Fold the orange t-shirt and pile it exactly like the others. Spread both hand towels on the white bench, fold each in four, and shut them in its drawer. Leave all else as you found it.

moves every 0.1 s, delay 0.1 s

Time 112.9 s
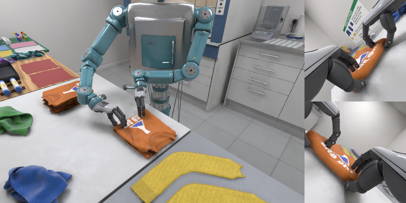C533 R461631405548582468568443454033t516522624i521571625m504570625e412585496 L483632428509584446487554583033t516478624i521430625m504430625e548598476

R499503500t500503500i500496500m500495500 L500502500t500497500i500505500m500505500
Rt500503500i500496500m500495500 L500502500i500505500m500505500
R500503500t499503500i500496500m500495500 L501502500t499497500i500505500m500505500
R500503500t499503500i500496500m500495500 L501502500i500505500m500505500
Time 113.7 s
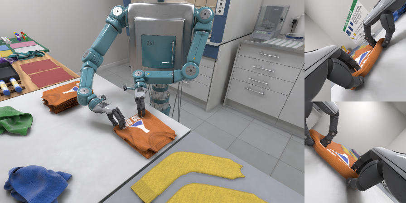C533 R461633406548582468568443454014t515531624i521562625m504559626e412586496 L483633428509584446487554583013t515469624i521441626m504441626e548598476

R500502500t500502501i500495500m500494500 Lt500495500i500507500m500506500
Rt500504500i500495500m500493499 Lt500495500i500508499m500506499
Rt500504500i500494500m500493499 Lt500495500i500509498m500507499
Rt500505500i500494500m500492499 Lt500499500i499509498m500508499
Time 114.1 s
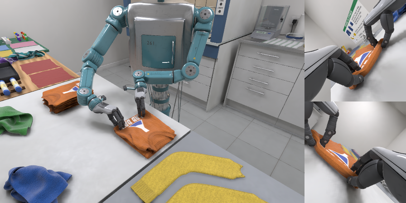C533 R461633406548582468568443455006t516534625i521557626m504554627e412586496 L483633428509584446487555583006t515466625i522445627m504445627e548598477

Rt499501499i500493499m501497498 Lt500497499i499505498m501503498
Rt499501499i499492498 Lt500490497i499509497m501505497
Rt500506498i499495498m501494497 Lt501484495i499510496m501506496
Rt500511497i499493497m500492497 Lt501481494i498512495m500508496
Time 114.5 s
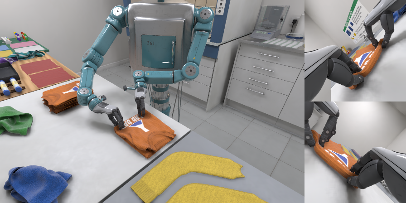C533 R461633406548582468568443455004t515533625i521553626m504552626e412586496 L483633428508584446487555583004t515467625i522448626m504447626e548598477

Rt501516496i499490496m500491497
Rt501517495i499489496m501491496
Lm501507497
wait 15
R500494499 L501495500
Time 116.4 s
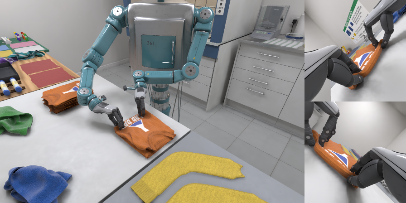C533 R461633406548582468568443455003t516534625i522553626m504552627e412586496 L483633428508584446487555583004t514467625i520449626m504447626e548598477

R501487498 L502488499
R501482497 L502483498i500511496
R501481497 L503481498
R502481497 L503481498
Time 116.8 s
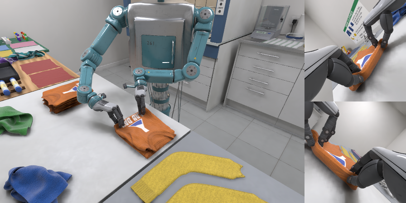C533 R461629405548582469568443455003t516534625i522553626m504551627e410585496 L483629428509584446487554583004t514467625i520450626m504448626e549598475

R502481497e492490498 L503481497e502494491
R502480497e492489497 L503481497e502493491
R503480496e493490497 L503481497e503494491
R504480496500501500500e493490497 L504481496500501500500
